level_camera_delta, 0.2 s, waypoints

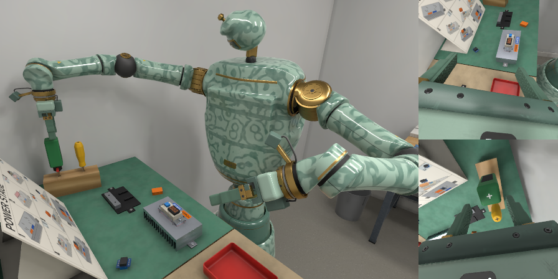R -549 323 810, 0 100 0, -49 1 87, 64. L 60 307 437, -75 54 38, 61 33 72, 110. Base. Camera 572, 1 38 93, 100 -4 0

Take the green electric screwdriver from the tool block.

R500500500500500500500 L500500500 B500500500
